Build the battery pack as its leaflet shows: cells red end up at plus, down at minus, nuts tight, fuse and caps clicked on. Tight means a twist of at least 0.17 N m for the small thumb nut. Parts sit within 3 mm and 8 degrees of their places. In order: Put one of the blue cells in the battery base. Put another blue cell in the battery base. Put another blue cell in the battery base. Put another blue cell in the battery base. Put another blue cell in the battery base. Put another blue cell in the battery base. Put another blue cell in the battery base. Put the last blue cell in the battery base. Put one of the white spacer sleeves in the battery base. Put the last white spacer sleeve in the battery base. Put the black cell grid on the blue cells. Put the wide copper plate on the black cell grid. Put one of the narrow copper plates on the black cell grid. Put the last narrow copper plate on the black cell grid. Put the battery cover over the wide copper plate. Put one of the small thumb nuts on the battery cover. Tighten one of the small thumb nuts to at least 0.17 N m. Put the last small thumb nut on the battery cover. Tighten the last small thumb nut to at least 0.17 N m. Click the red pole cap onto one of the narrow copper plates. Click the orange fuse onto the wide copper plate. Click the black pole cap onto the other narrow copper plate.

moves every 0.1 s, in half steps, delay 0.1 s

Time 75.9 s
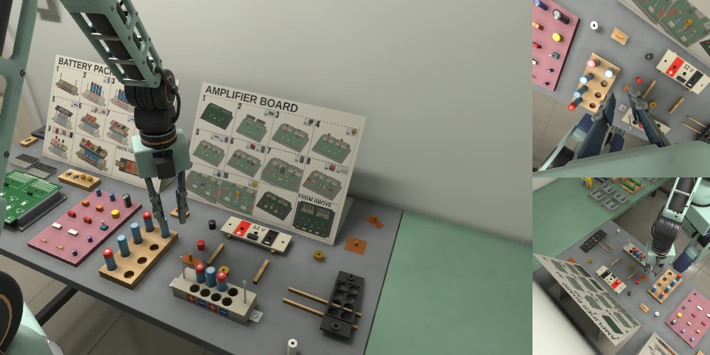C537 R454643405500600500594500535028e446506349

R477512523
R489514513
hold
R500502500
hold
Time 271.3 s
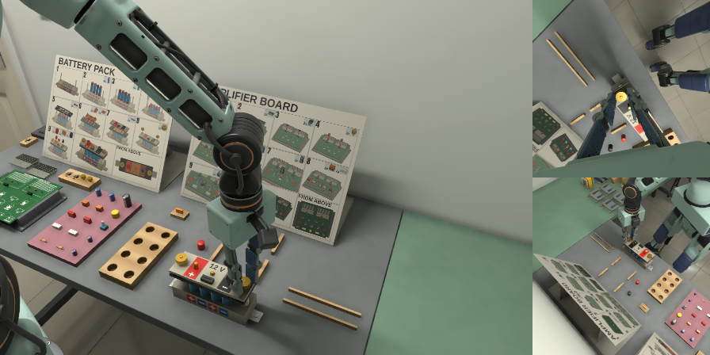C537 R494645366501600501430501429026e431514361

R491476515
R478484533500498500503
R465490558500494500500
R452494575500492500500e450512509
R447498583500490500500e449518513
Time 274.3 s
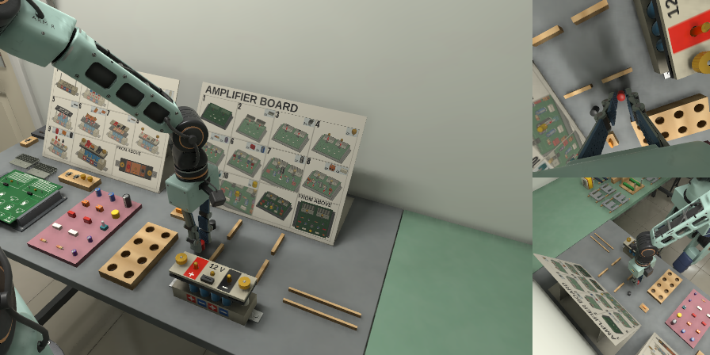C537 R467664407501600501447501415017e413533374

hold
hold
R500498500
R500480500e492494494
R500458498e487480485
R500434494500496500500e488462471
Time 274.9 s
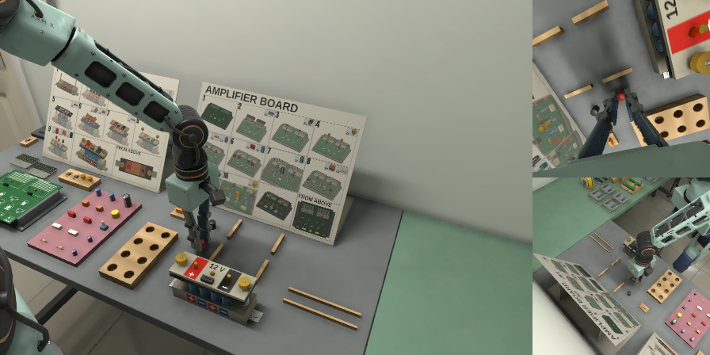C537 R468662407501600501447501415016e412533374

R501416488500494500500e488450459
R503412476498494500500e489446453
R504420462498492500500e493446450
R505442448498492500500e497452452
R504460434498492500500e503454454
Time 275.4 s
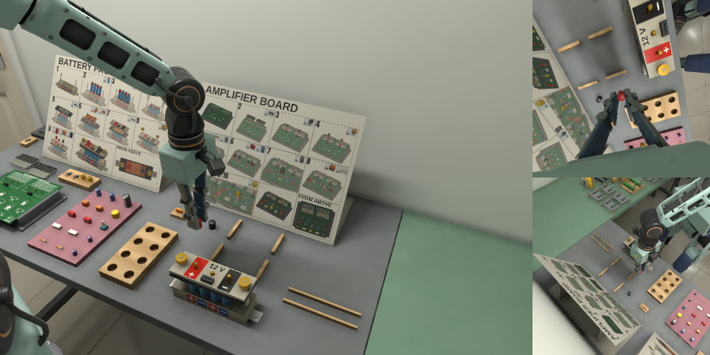C537 R468642402501600501452501412016e409519362

R508482421498492500500e510460457
R509496415498492500500e514466461
R506504424498494500500e514474469
R505508440498496500500e513482479
R504512462e510492493
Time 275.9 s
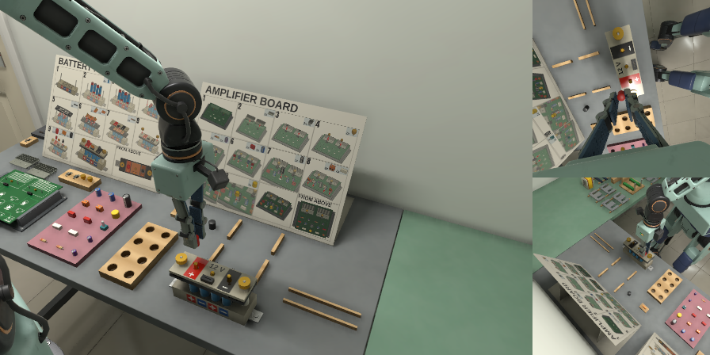C537 R470637382500600501458501409016e412508350

R503514480e506500504
R500510492
hold
hold
hold
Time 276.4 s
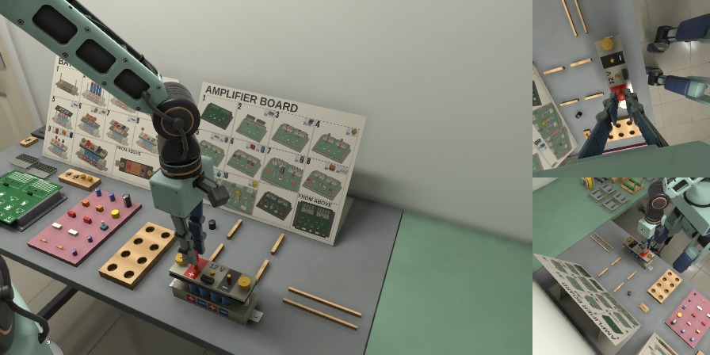C537 R470639376501600500459500409016e414507350

hold
R502502500
R502504500500500502500
R504508498
R504510498
R502510498
R500510500
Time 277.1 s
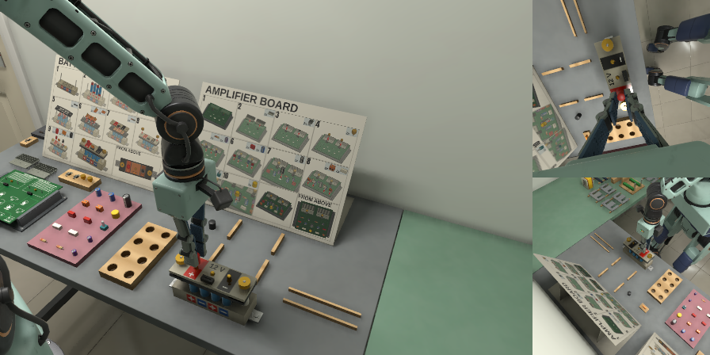C537 R471641376500600500459500409016e415508351

R500510500
R500512500
R500512500
R500510500
R500510500
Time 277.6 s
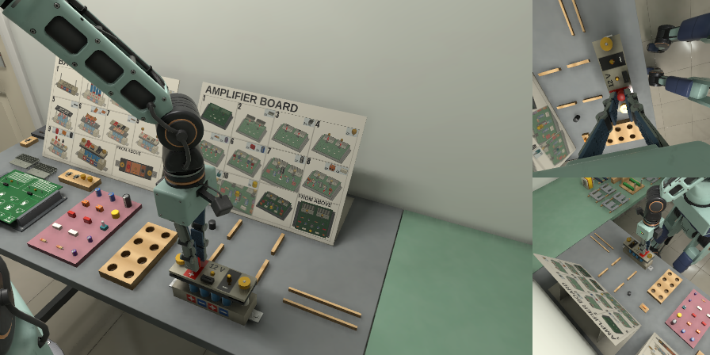C537 R471644376500600500459500409016e416509353

R500510500
R500512500
hold
hold
R502506500
R500500500
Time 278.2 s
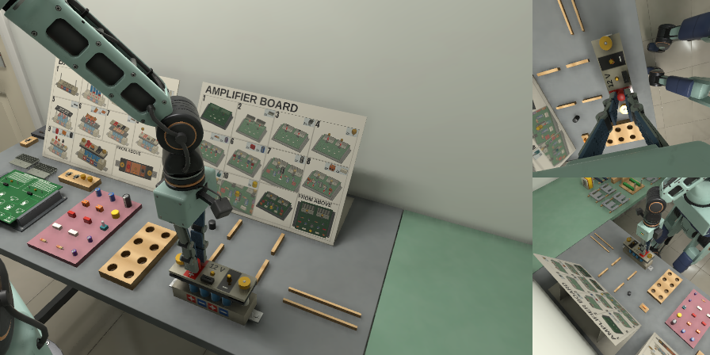C537 R471644376500600500459500409016e417510354

R500496500
R500492500
R502490500
hold
hold
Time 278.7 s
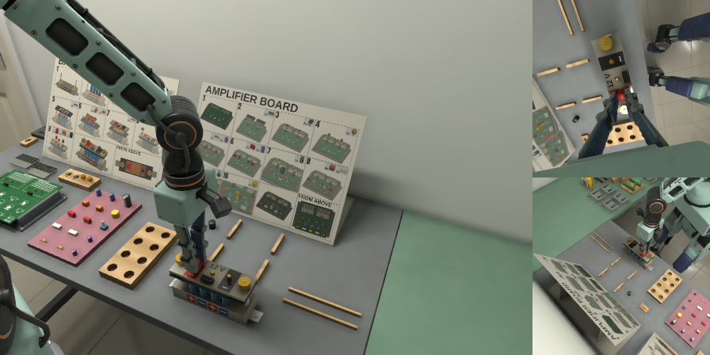C537 R471644376500600500459500409016e416509353

R500500498
hold
hold
hold
R500500500
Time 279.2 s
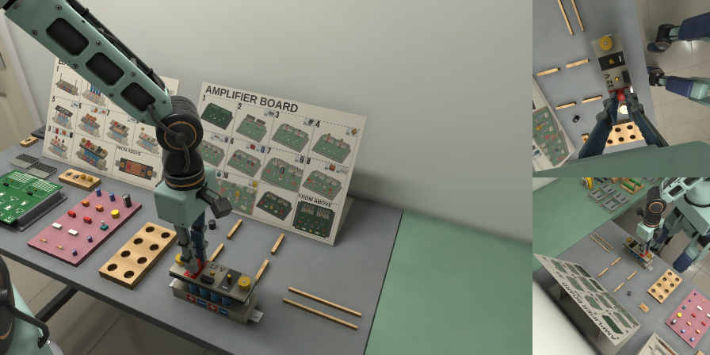C537 R471644376500600500459500409016e417509354

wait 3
R500500500500500500510
R500500500500500500508
hold
hold
R500496500
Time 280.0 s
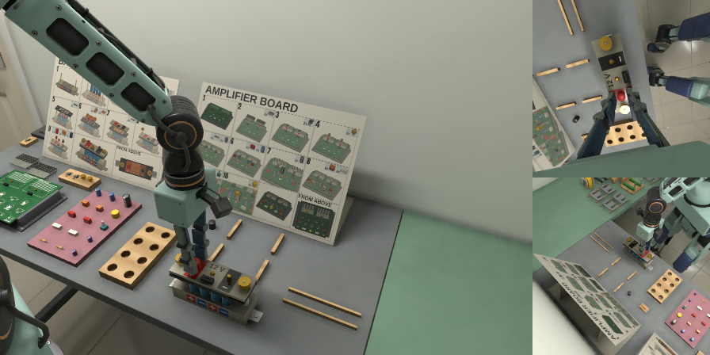C537 R471644376500600500459500409024e417509354

R500480500
R498468504
R493472518
R488482539500500500494
R480490565
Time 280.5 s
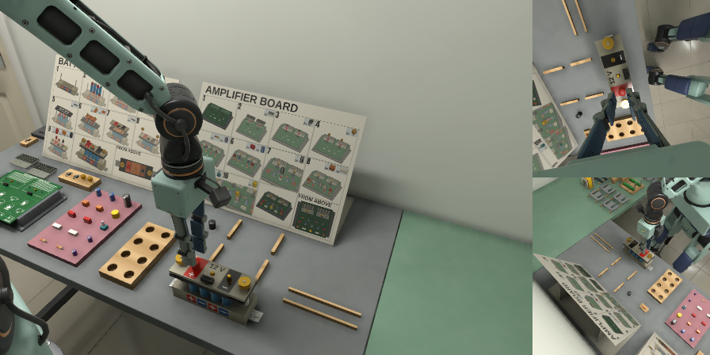C537 R470639378500600501459500409024e415507350

R471494588
R465498598500498500500
R466500600e470540536
R467502598e474542538
R467504598e482542537
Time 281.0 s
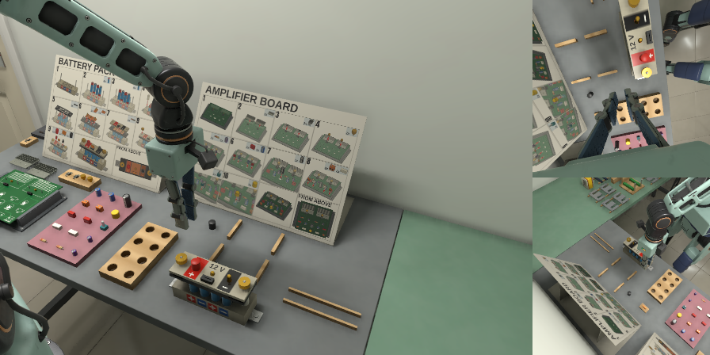C537 R463637400500600500460500408018e407515357

R467512598e488546539
R467522598502498500500e492552542
R471536588e498556542
R474550578e502560544
R483562555e504554538
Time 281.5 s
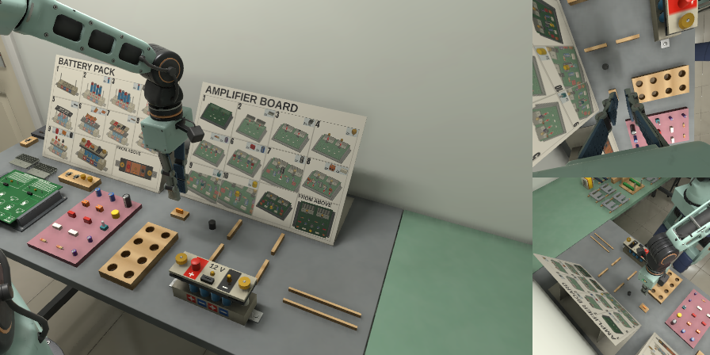C537 R454642426500600499461499408018e404529369

R490564533e506546530
R497552514e505530518
R500536504e505518512
R500518500e502508506
R500506500e500502500
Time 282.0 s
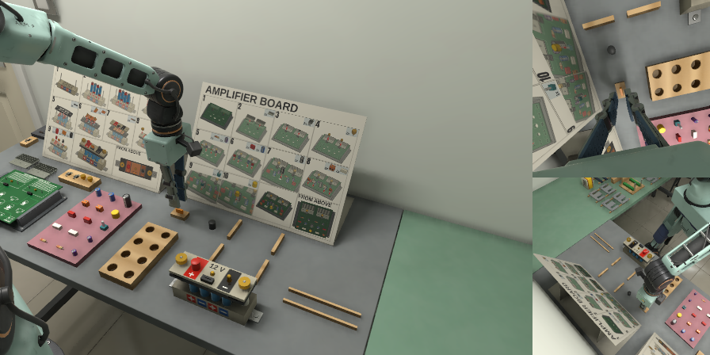C537 R451656435500600500461500408018e405541376

hold
hold
R502514498500502500500
R502526496500506500500
R500530498
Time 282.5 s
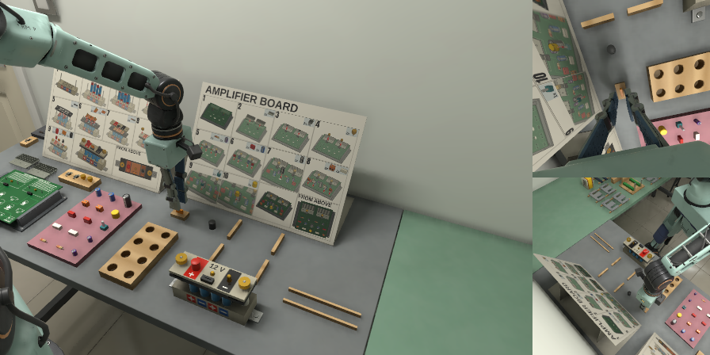C537 R451658435500600500460500408018e405542377

R498524500
R500514500
hold
hold
R500498500500500502482
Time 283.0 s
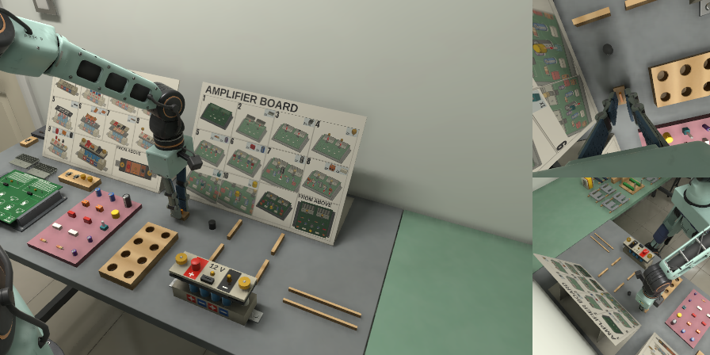C537 R451663434500600500458500409018e405544378

hold
R500500500500500500500
hold
hold
hold
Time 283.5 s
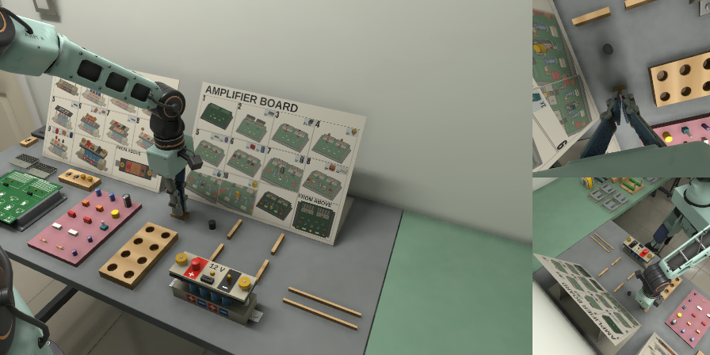C537 R451663434500600500458500409004e405544378

R500496500
R500478500
R502454496
R505426486e491454474
R512410471e490442465
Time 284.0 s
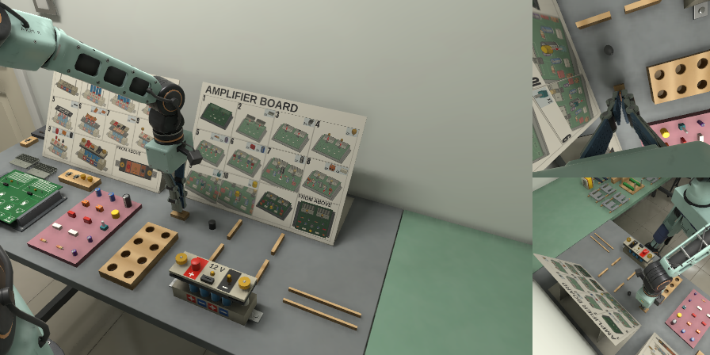C537 R451658434500600500458500409004e405541376

R521416449
R528428428
R533448412
R537466404
R541482402e512454461
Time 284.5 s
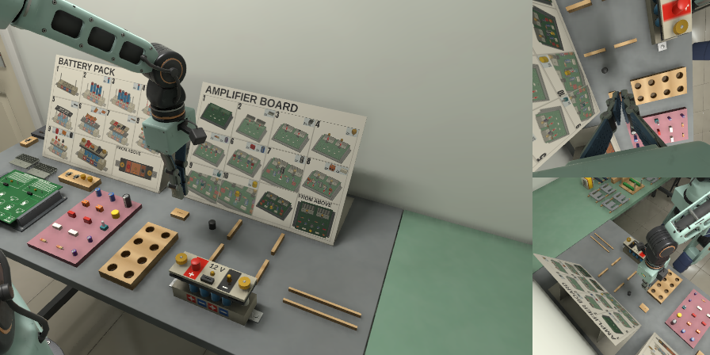C537 R457638418500600501458501409004e405523364

R540490398e514460463
R538496398e522462465
R542500395498498498500e528464466
R540504400e530468472
R539508402e533474476
